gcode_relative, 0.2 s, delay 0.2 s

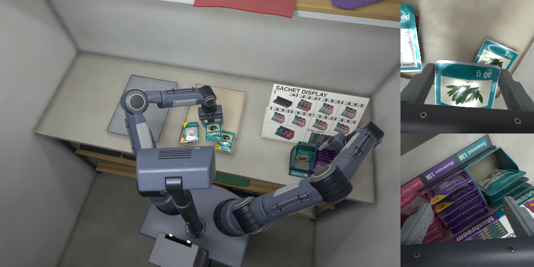R 428 -475 185, -5 24 -97, 31 93 21, 89. L 462 75 112, -3 -13 -99, 35 -93 11, 79. Base. Camera -159 -134 1305, 41 19 -89, 32 -95 -5

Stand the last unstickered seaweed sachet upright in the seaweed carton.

T1 G91 G1 X-1.8 Y55.8 Z6.4 A6.5 B6.8 C-11.4 S89.5
T2 G91 G1 X-9.2 Y-23.1 Z7.8 A-4.5 B4.8 C12.0 S74.1
